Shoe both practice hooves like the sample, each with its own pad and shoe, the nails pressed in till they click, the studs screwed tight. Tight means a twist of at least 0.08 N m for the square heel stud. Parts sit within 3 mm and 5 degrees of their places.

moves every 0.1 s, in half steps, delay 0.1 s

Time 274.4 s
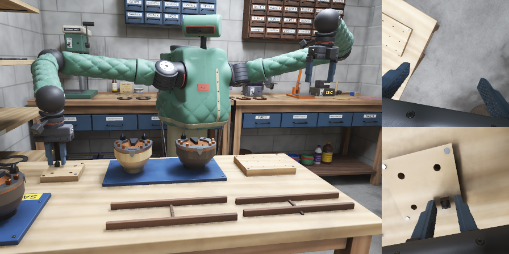C514 R390590463500600500401500484030e338506576 L624519513500600500590500543110e692483619

hold
hold
hold
hold
hold
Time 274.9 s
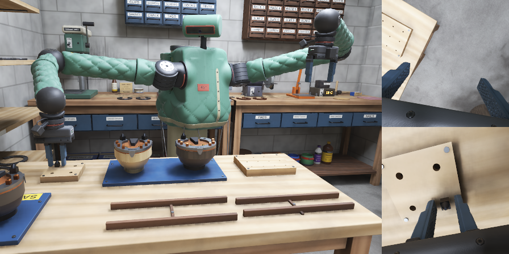C514 R390590463500600500401500484030e338506576 L624519513500600500590500543110e692483619

hold
R502494501
hold
R501496502
hold
R501496502500500500470
R501496502
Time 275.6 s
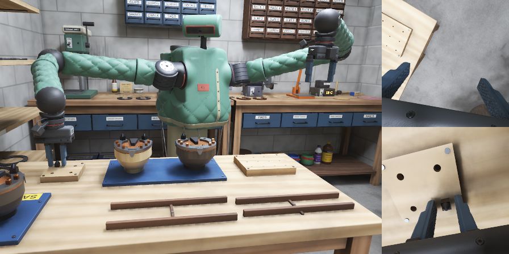C514 R390590463500600500401500484030e338506576 L624519513500600500590500543110e692483619

hold
hold
hold
hold
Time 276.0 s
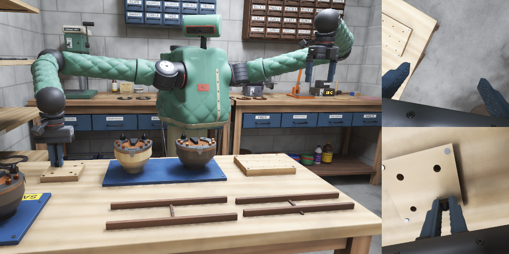C514 R390590463500600500401500484013e338506576 L624519513500600500590500543110e692483619

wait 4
R499496504
hold
hold
hold
R503470503
R507444504500494500500
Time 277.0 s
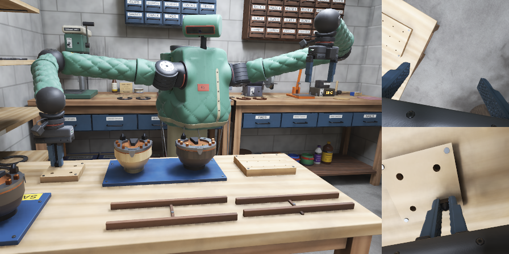C514 R390590463500600500401500484013e338506576 L624519513500600500590500543110e692483619

R532428510498474501500e502516491
R560426512498450501500e505524480
R579436513500434500500
R592444515502424499500
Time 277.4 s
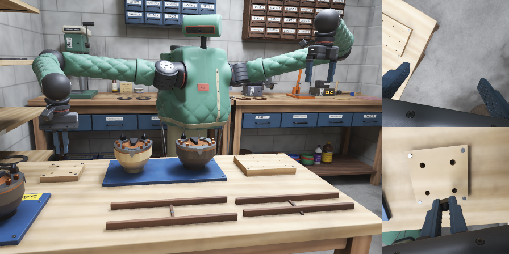C514 R399575464500600499409500459013e338507575 L624519514500600500590500543110e692483619

R594450517502420499500
R592450517500422500500
R592450517500422500500
R595450519500420500500
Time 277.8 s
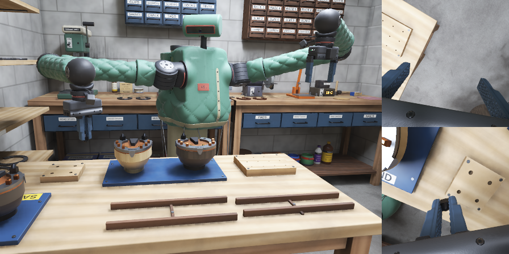C514 R419565467500600500447500415013e341513566 L624519513500600500590500543110e692483619

R597458518500418500500
R597470518500418500500
R599484517502418499500
R597492518502418499500
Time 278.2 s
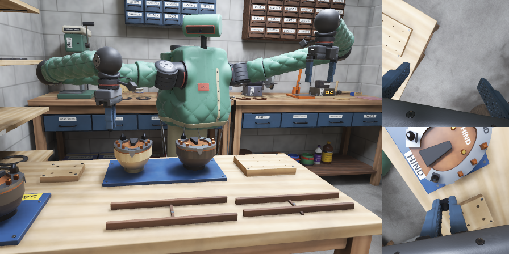C514 R439558471500600500506500400013e348521553 L624519513500600500590500543110e692483619

R601496519500414500500
R601496519499414498500
R601496519500414500500
R601496519500414500500
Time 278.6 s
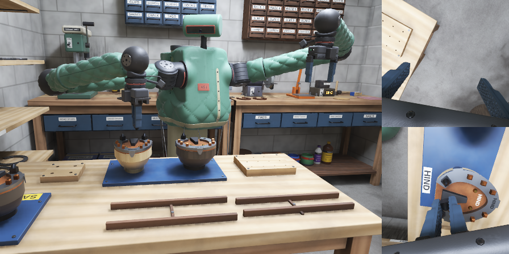C514 R461557474500600500564500424013e359531538 L624519513500600500590500543110e692482619

R599496517500416500500e572540423
R597498518500418500500
R599496519500416500500
R597496520502416499500
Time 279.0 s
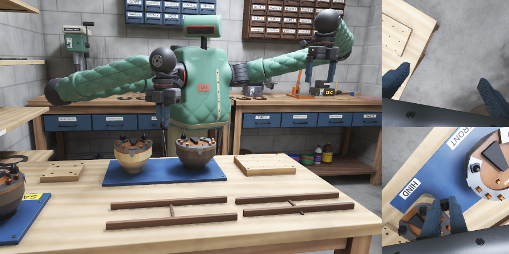C514 R480557476500600500595500469013e369536527 L624519513500600500590500543110e692483619

R601496519499414498500
R597496518499418498500e587522440
R588500518500424500500e572494448
R575504514500436500500e556464457
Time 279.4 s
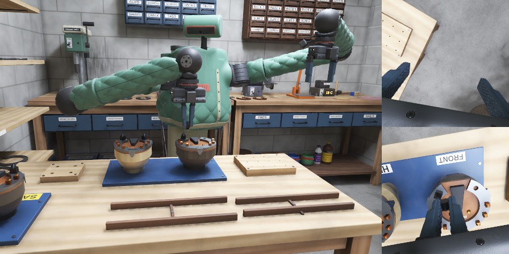C514 R503558480500600501592500538013e390541511 L624519513500600500590500543110e692482619

R551514510499458498500e536476473
R529522508499476498500e525508486
R512516505499488498500e517514493
R503506503500496500500
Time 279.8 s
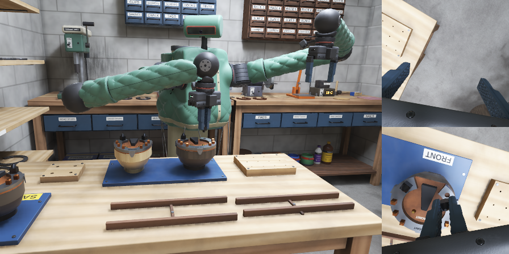C514 R513561482500600500578500563013e394538507 L624519513500600500590500543110e692482619

hold
hold
R501504502
R501512502
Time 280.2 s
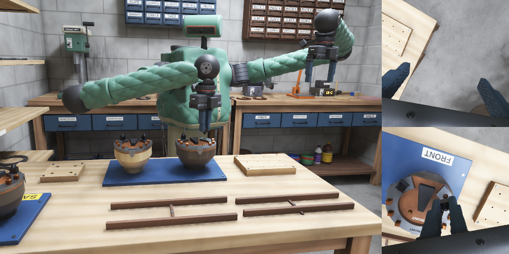C514 R513562482500600500577500563013e394539507 L624519513500600500590500543110e692483619

R501512502
R501510504
R499506504
R499504502
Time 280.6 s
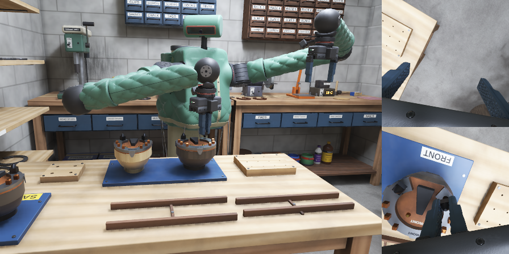C514 R513566482500600500577500563013e394540508 L624519513500600500590500543110e692483619

R501500502
R501500504
R501500504
R501500502
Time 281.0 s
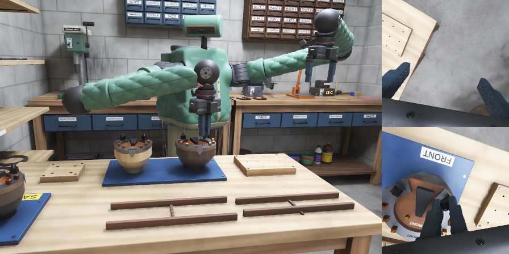C514 R513566482500600500577500563013e393540508 L624519513500600500590500543110e692483619

hold
hold
R501496502
R501492502
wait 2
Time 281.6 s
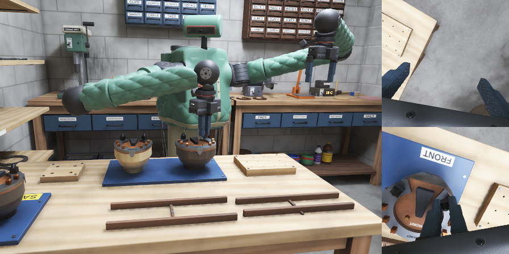C514 R513566482500600501577500563013e393540508 L624519513500600500590500543110e692483619

hold
R501496504
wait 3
R501498502500500500510
R501498502500500500503
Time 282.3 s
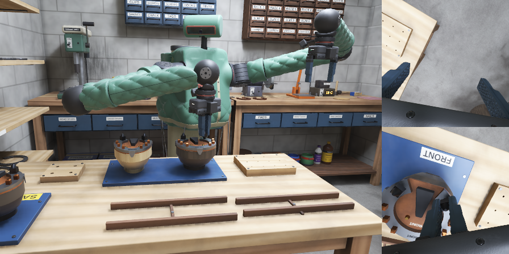C514 R513566482500600500577500563013e393540508 L624519513500600500590500543110e692483619

R501496502500514500500
R501494504498546501500
R503494503498578501500
R503496503500598500500
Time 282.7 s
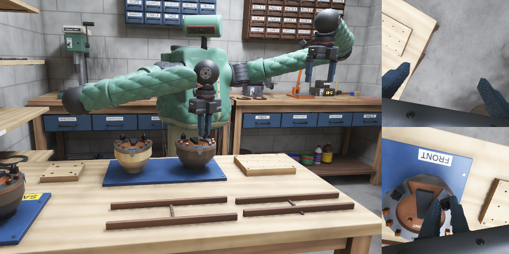C514 R513566482500600500590500543016e394540508 L624519513500600500590500543110e692483619

R503496503500606500500
R502496501500612500500
R502496501500610500500e509504495
R501496502500610500500
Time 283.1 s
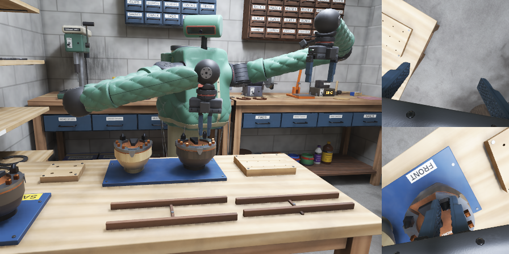C514 R514566482500600500594500465016e394541508 L624519513500600500590500543110e692483619

R501496502500610500500
R501498502500610500500
R502498501498608501500
R502498501498610501500e511506495
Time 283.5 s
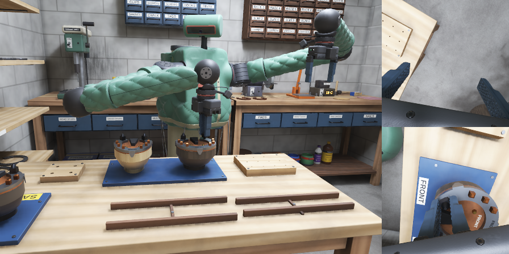C514 R514566481500600500538500407016e394542508 L624519513500600500590500543110e692482619

R501496502500610500500
R501496502500612500500
R501496502500610500500
R501496502500612500500e509504495
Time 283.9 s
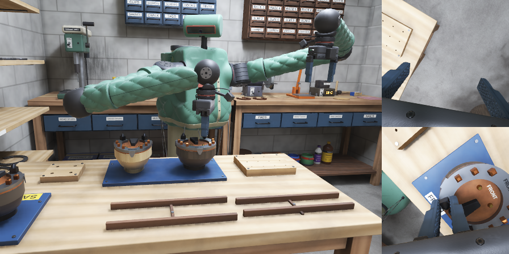C514 R514566481500600500458500409016e394543508 L624519513500600500590500543110e692482619

R501498502500612500500
R501498502500610500500
R499496502500610500500
R499496502500612500500
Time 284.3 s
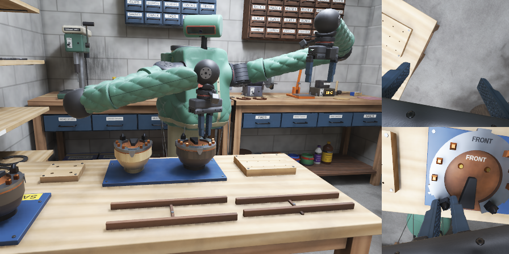C514 R514566481501600500405501469016e394543508 L624519513500600500590500543110e692482619

R499496504501612502500e509506495
R501498504501608502500
R501498504500604500500e505490494
R501496502500586500500e499476496
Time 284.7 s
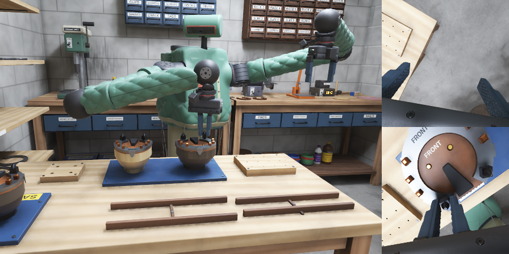C514 R513566481500600500413500549016e394542508 L624519513500600500590500543110e692483619

R499496502500562500500
R499496502500532500500
hold
hold
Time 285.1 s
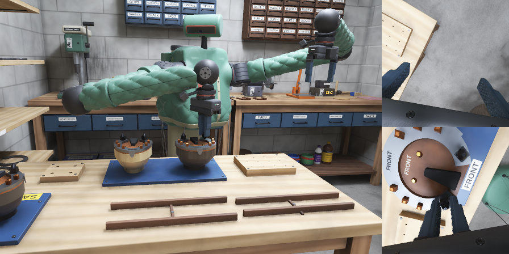C514 R513566481501600500438501578016e393540508 L624519513500600500590500543110e692482619

hold
hold
R501496504501500502512
hold
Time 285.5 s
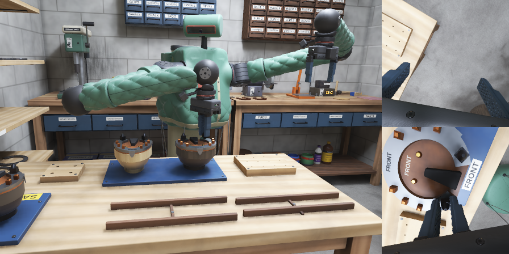C514 R513566481500600500437500578016e393540508 L624519513500600500590500543110e692482619

hold
hold
hold
hold
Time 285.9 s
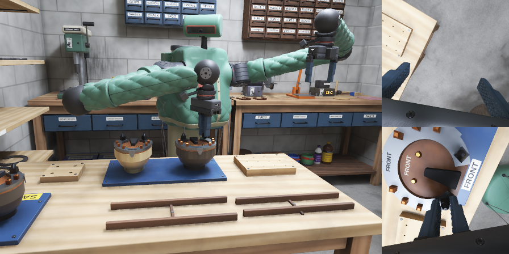C514 R513566481500600500437500578024e394540508 L624519513500600500590500543110e692482619

hold
hold
R501496502498486501500
R501496502498452501500
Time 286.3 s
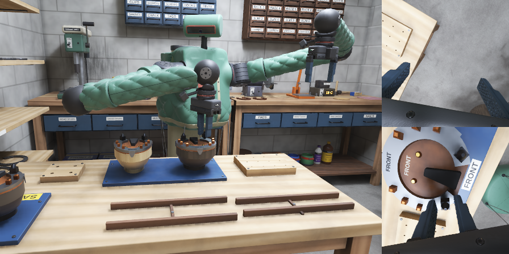C514 R513566481500600500434500575028e394540508 L624519513500600500590500543110e692482619

R501496504500422500500e507496494
R501498504500402500500
R501496502500392500500
R501496504500392500500
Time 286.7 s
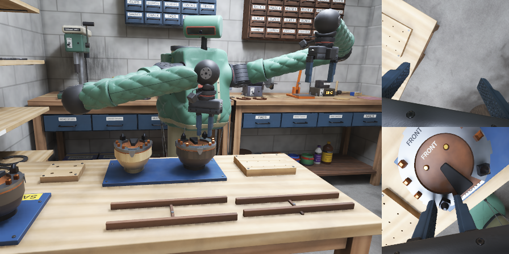C514 R513566481500600500402500517028e393539508 L624519513500600500590500543110e692483619

R501496504500392500500
R501496504500392500500
R501496502499390498500e506500498
R501498504499390498500
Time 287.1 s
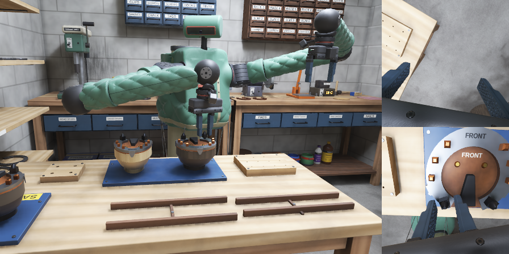C514 R513566481500600500420500440028e393539508 L624519513500600500590500543110e692483619

R501496504500392500500
R501498504500394500500
R502496501500392500500
R501496502500392500500e507496494
